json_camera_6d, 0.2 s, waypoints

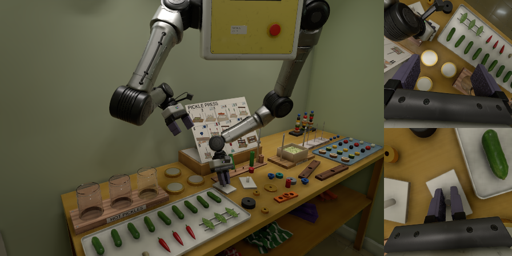R 146 240 1075, 19 97 -17, -92 12 -38, 12. L -36 1 1016, 52 85 -6, -50 25 -83, 94. Base. Camera 594, 0 -95 -31
{"right": {"position": [0.146, 0.240, 1.075], "rotation": [0.347, -0.226, -0.910, -0.918, 0.117, -0.379], "gripper": 0.012}, "left": {"position": [-0.036, 0.001, 1.016], "rotation": [0.689, -0.465, -0.556, -0.503, 0.246, -0.828], "gripper": 0.094}, "base": [0.000, 0.000, 0.000]}

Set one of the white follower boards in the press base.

{"right": {"position": [0.145, 0.231, 1.073], "rotation": [0.347, -0.226, -0.910, -0.918, 0.117, -0.379], "gripper": 0.000}, "left": {"position": [-0.036, 0.001, 1.016], "rotation": [0.689, -0.465, -0.556, -0.503, 0.246, -0.828], "gripper": 0.094}, "base": [0.000, 0.000, 0.000]}
